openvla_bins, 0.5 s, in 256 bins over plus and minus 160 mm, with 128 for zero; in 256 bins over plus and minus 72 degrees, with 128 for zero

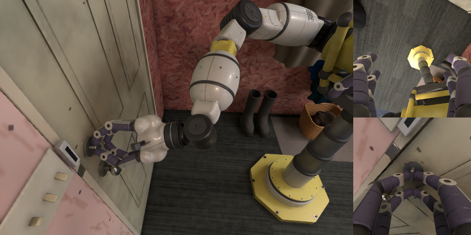R -247 92 657, -94 15 30, -18 -98 -7, 4, tips 30 -15 234, 29 14 234, -29 9 233, -29 -9 233. L 537 -1 503, 3 67 74, -29 -71 65, 202, tips 29 117 235, 29 -117 234, -29 -117 234, -29 117 234. Camera 1620, -3 -67 -74

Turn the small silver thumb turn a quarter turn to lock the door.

126 120 126 163 122 117 0 128 128 128 128 128 128 128 128 128 128 128 128 128 128 128 128 128 128 255 128 128 128 128 128 128 128 128 128 128 128 128
